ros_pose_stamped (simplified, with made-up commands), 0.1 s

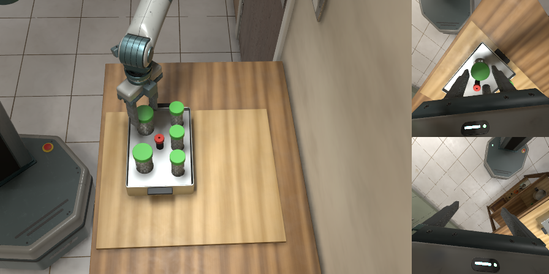R 441 -280 321, 0 0 -100, 0 100 0, 128. L 468 361 142, 1 1 -100, -17 98 1, 68. Base. Camera 1124 -74 1252, -37 39 -85, 68 73 4
right_pose: {position: {x: 0.4406, y: -0.2799, z: 0.3213}, orientation: {x: 0.000, y: -1.000, z: 0.000, w: 0.001}}
right_gripper: {position: 0.1280}
left_pose: {position: {x: 0.4680, y: 0.3613, z: 0.1417}, orientation: {x: -0.087, y: 0.996, z: 0.003, w: 0.003}}
left_gripper: {position: 0.0684}
base: {forward: 0.0000, left: 0.0000, turn_left: 0.000}

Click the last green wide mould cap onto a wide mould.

right_pose: {position: {x: 0.4405, y: -0.2799, z: 0.3212}, orientation: {x: 0.000, y: -1.000, z: 0.000, w: 0.001}}
left_pose: {position: {x: 0.4677, y: 0.3591, z: 0.1847}, orientation: {x: -0.087, y: 0.996, z: 0.004, w: 0.004}}
left_gripper: {position: 0.1005}
base: {forward: 0.0001, left: -0.0001, turn_left: 0.000}
